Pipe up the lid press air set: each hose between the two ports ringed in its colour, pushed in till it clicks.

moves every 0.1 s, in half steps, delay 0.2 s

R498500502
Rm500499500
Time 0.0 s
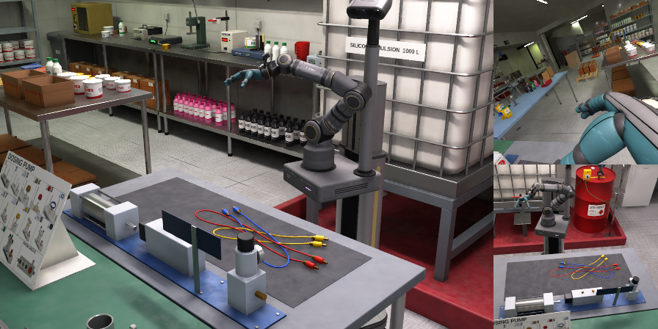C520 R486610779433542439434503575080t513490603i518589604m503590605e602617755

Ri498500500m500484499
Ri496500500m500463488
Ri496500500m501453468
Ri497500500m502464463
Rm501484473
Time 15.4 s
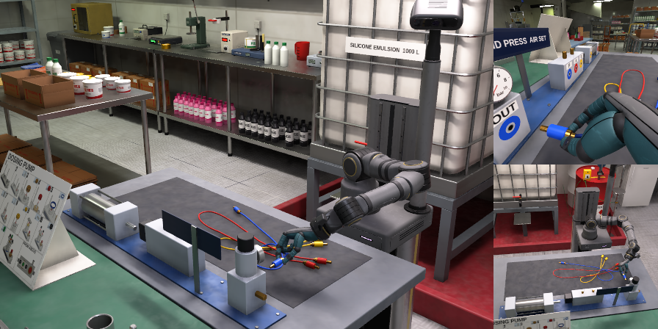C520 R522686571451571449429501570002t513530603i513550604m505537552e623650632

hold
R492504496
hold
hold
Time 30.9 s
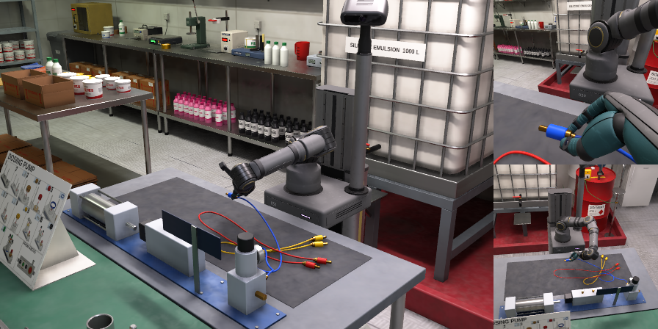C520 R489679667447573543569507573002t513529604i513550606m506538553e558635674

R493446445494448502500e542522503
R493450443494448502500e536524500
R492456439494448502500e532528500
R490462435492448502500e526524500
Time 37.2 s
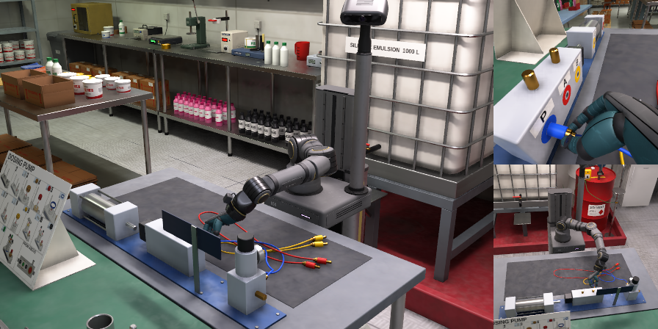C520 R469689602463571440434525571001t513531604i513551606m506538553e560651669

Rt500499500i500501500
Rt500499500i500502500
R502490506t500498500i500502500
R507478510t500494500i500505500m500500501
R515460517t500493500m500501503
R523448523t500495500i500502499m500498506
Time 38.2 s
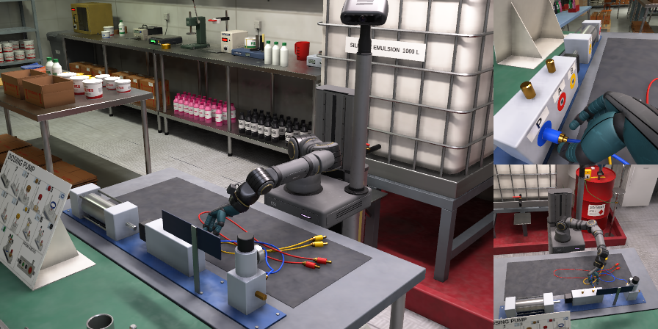C520 R472682605463571440434525571012t513522604i513557605m506537558e564647671

R532462530465530482500i500499500
R534468526453540475500m500500501
R539468522442552468500
R543470521438558466500
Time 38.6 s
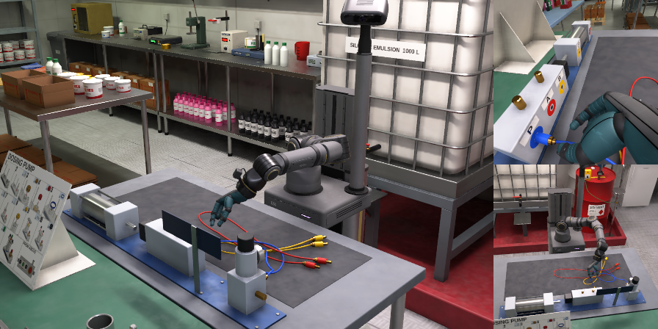C520 R477675610461567437440534572013t513522604i513558606m506537562e571641674

R545472515436562462500
R548474509438564460500
R548478503440566458500
R548480499443568456500
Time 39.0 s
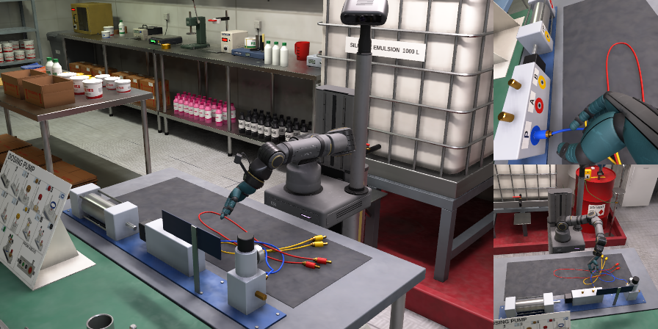C520 R484670613452552430469565570012t513522604i513557606m506537562e575637678

R551482493445570455500
R549484489447572453500
R551486485449572451500
R551490483453572449500
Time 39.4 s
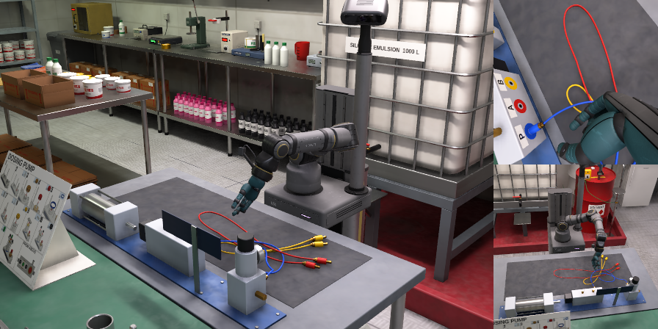C520 R491666613438543435508587549012t513522604i513557606m506537562e578634681

R551490479455572447500
R550492475457572445500
R550496473459574443500
R550498471464574442500
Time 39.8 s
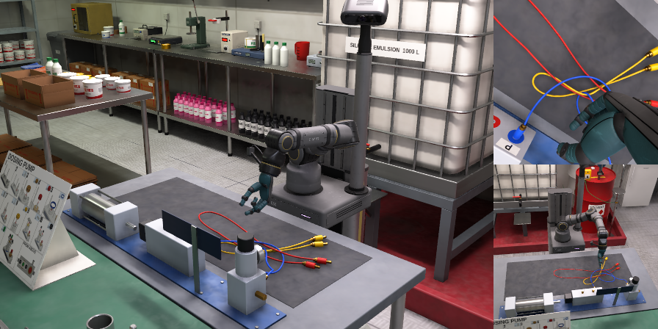C520 R499664610427545450545588515012t513522604i513557606m506537562e578632682

R550500469466574440500
R548500467468572440500
R546504465472572438500
R546506465474572436500
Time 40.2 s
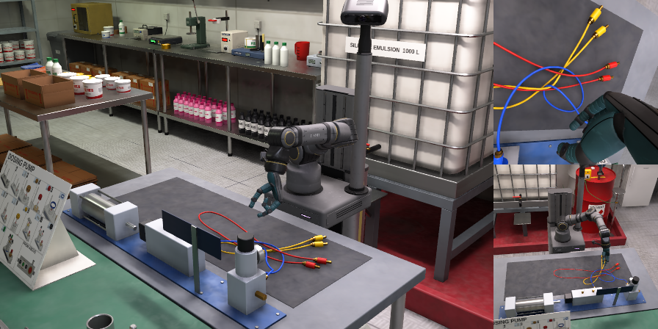C520 R507664607426559468567570475012t513522604i513557606m506537562e576631681

R546508465476572434500
R544510465478572433500
R542512465480570431500
R540516464482570429500e487506491
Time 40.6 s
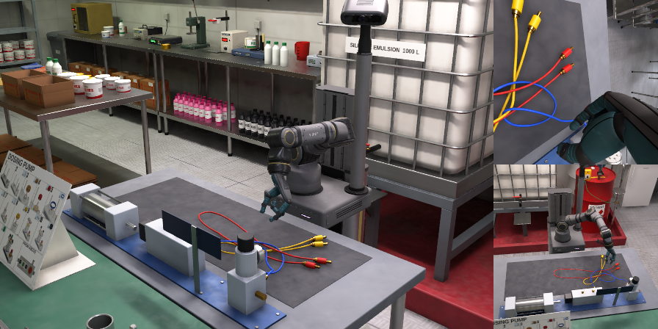C520 R515666602440579485569541440012t513522604i513557606m506537562e574630681

R538518464484570429500
R540522466488568427500
R538524468491566425500
R536526470493564423500
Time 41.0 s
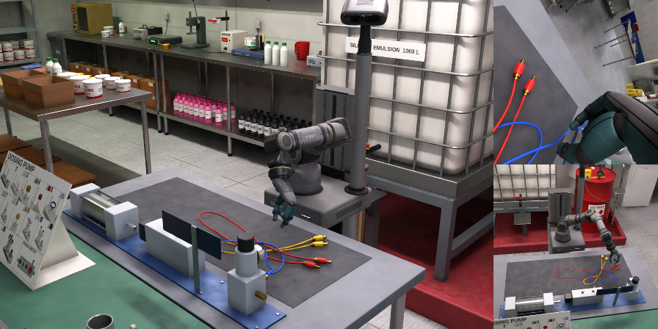C520 R523669596469595494550511414012t513522604i513557606m506537562e571630680

R536528472495564424500
R534532472495562422500
R534536474497562420500
R531538478499560420500
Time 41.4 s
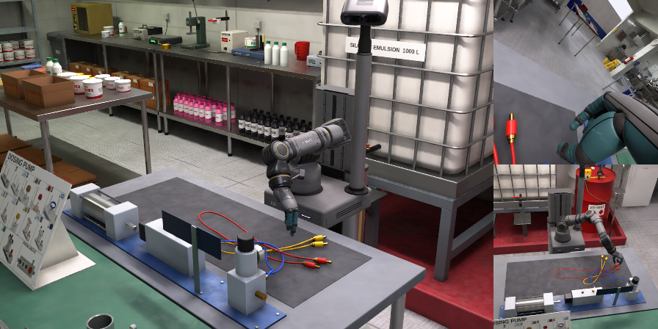C520 R530673591506600494518493402012t513522604i513557606m506537562e570631679

R529538482503556422500
R529538484503550426500e498506496
R525538487504540436500e500508496
R523534489503532450500
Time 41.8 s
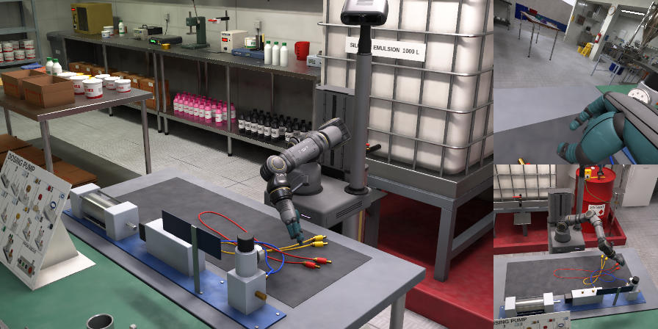C520 R537678587544589485482492402012t513522604i513557606m506537562e569631679

R516524495502520468500
hold
hold
R500500500
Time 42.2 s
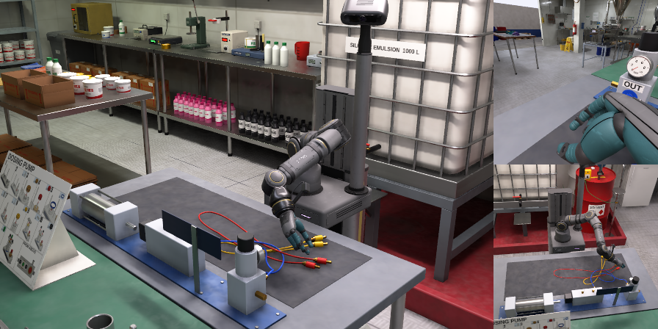C520 R541683585564573476462503408012t513522604i513557606m506537562e569632678

hold
hold
B500499500
B501490500
B502475500
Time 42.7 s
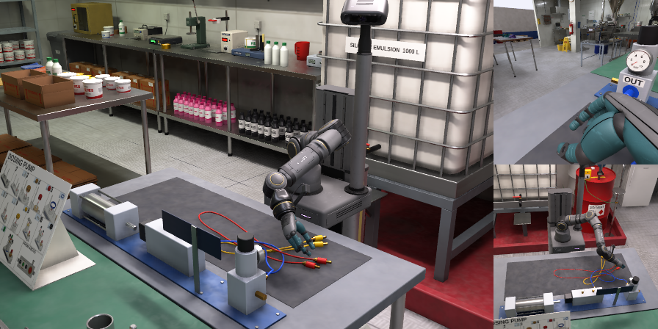C520 R542684584566571475460504408012t513522604i513557606m506537562e569632678

B502461500
B502456500
B502461500
B502476500
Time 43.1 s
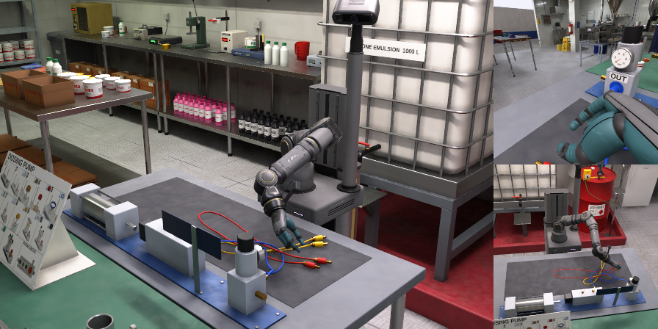C520 R533684592566571474461504408012t513522604i513557606m506537562e563631684

hold
hold
hold
hold
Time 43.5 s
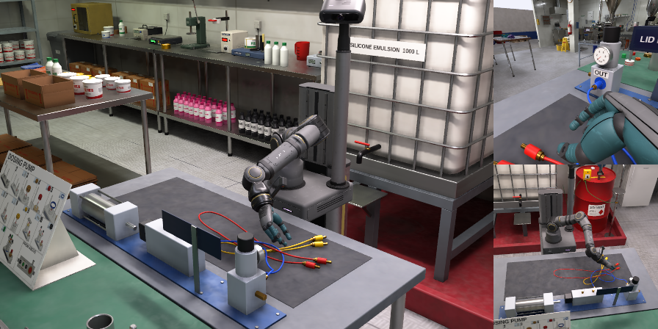C520 R527684598566571474461504408012t513522604i513557606m506537562e555632691

hold
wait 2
R512508503500498500500
R528516504
R548528507500494500500
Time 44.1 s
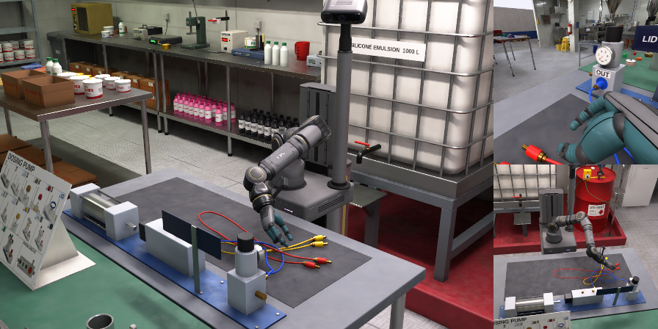C520 R527684597566571475461504408012t513522604i513557606m506537562e555632691

R562534508500492500500
R570542510500490500500
R574544509500490498500i500499499
R570544508500492500500t500501500i500499500e534514508
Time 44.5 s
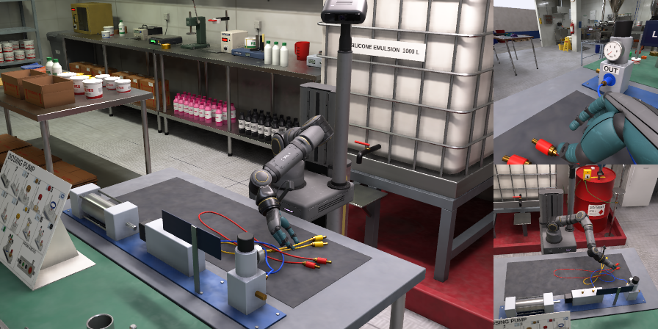C520 R533687598566571476463504407012t513522604i513557606m506537562e558632692

R560542508500492500500t500502500i500498500e530516506
R546538507i500497500
R528534504t500507499i501493498m500500498
R514528501t499500500i500499500m499500500
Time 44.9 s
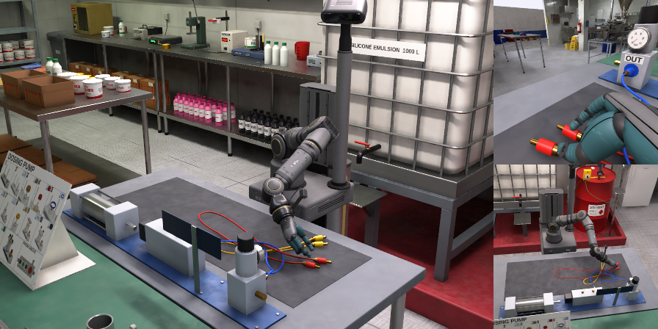C520 R544694599567571479467504406011t513523604i513556605m506537562e562634693

R506524500t500503499i500496499m500500499
Rt500497501i499503501m500500501
R500510502t500499501
Rt500498501
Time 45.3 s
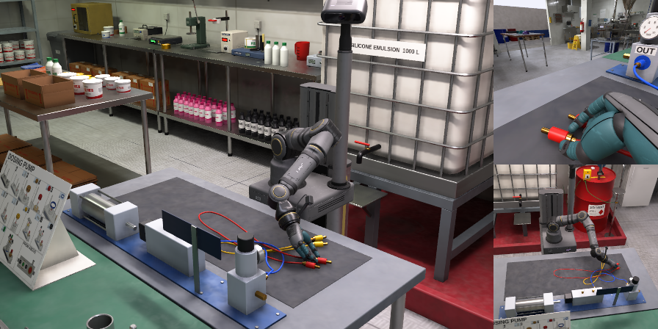C520 R548699599568571480468504405006t513526604i513552605m505537562e564636693

Ri500501500
R498504500500500498500m500500501
Rt500504500i500497500
Rt500506500i500496500
